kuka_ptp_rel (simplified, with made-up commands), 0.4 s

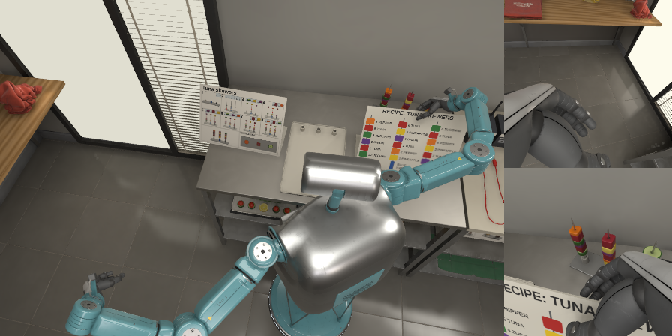R joints 75 106 -74 67 131 -71 16, 324 -646 248, 17 72 -67, 71 -56 -42, 36, tips 15 22 124, 21 72 125, 4 73 125. L joints 110 115 -68 70 102 -96 36, 218 684 340, 37 -64 -67, -52 -74 42, 36, tips 15 -21 125, 21 -72 126, 4 -72 125. Torso joints 353. Base. Camera -263 360 1433, 49 -19 -85, -44 -89 -6

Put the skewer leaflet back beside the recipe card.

R: PTP_REL {A1 -0.38, A2 -3.04, A3 6.29, A4 -4.89, A5 -3.85, A6 -5.08, A7 1.65}
R: GRIP(35.3)
